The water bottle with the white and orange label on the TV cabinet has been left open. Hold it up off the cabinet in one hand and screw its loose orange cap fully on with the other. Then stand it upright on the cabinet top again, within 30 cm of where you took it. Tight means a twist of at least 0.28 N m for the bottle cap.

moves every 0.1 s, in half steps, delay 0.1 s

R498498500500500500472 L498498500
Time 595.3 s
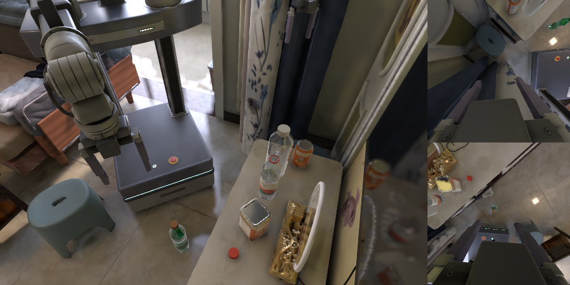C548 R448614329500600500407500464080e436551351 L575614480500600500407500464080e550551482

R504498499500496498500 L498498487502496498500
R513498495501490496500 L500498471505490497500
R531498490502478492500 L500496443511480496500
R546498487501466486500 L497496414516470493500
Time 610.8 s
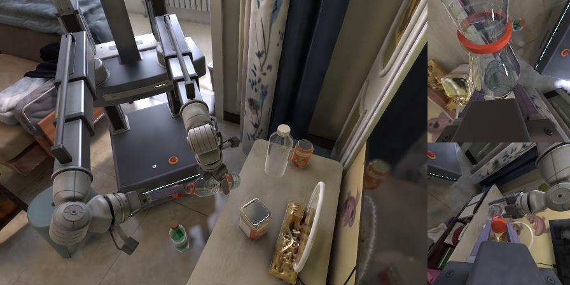C548 R472639334566551555564424494031e422607323 L498669356513598511436500577053e483607373

R515514515494500507500
R515514515494500507500
R514512513495500505500
R512510511495500505500
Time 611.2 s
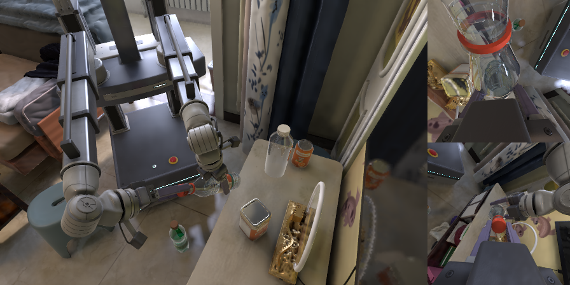C548 R475642337564556553568426497031e426607327 L498669356513598511436500577053e483607373

R509508508495500503500
R507504506
R503502505498500502500
hold
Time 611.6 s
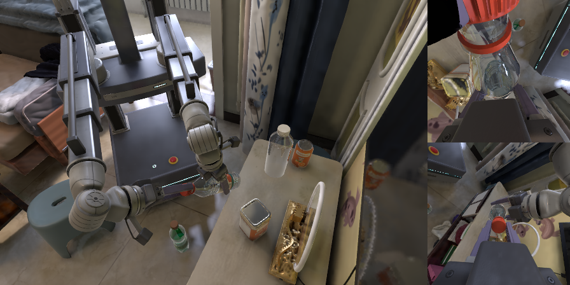C548 R477644338562558552569428499031e428607329 L498669356513598511436500577053e483607373

hold
hold
hold
hold
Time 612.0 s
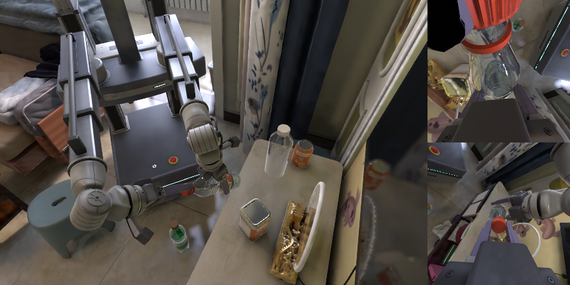C548 R477644338562559552569428499031e428607329 L498669356513598511436500577053e483607373

hold
R500496502
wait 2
R500498502500500500500
hold
R502498502500500500506
R504500503
R504502503507506507500
R504502503519520518500 L500496502500500500504
R502500502535536530500
